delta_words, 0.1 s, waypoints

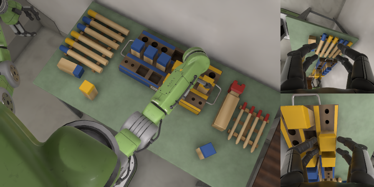R 177 1061 377, 0 100 -1, -52 -1 -85, 51, tips 18 -34 146, 18 34 146, -18 34 146, -18 -34 146. L -481 970 627, 36 93 7, 18 -14 97, 52, tips 19 34 146, 18 -34 146, -18 -34 146, -18 34 146. Base. Camera 1199, -1 95 31, 100 2 0

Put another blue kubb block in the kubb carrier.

R left 61 up 40 away 25 tipaway 0t500499500r500500500 L near 1 close 1t500500500i500499500m500499500r500500500 B500500500
